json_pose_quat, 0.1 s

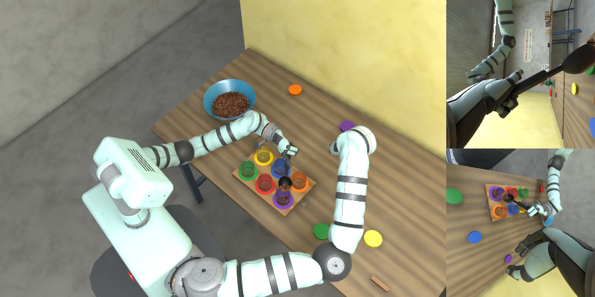R 618 -216 328, 61 -20 -77, -23 88 -41, 26, tips 13 20 104, 17 59 105, 4 59 105. L 582 -65 192, 51 -71 -49, 41 70 -59, 0, tips 55 -81 67, 19 -34 51, 4 -36 46. Base. Camera 58 -500 1292, 26 49 -83, 76 -64 -13
{"right": {"position": [0.618, -0.216, 0.328], "rotation": [0.298, -0.181, 0.922, -0.165], "gripper": 0.026, "thumb": [0.013, 0.020, 0.104], "index": [0.017, 0.059, 0.105], "middle": [0.004, 0.059, 0.105]}, "left": {"position": [0.582, -0.065, 0.192], "rotation": [0.337, 0.090, 0.858, -0.377], "gripper": 0.000, "thumb": [0.055, -0.081, 0.067], "index": [0.019, -0.034, 0.051], "middle": [0.004, -0.036, 0.046]}, "base": [0.000, 0.000, 0.000]}

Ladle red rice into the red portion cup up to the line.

{"right": {"rotation": [0.299, -0.181, 0.922, -0.166], "thumb": [0.012, 0.020, 0.105]}, "left": {"position": [0.563, -0.081, 0.200], "rotation": [0.396, 0.142, 0.849, -0.321], "thumb": [0.054, -0.080, 0.067], "index": [0.020, -0.036, 0.048], "middle": [0.004, -0.039, 0.044]}}
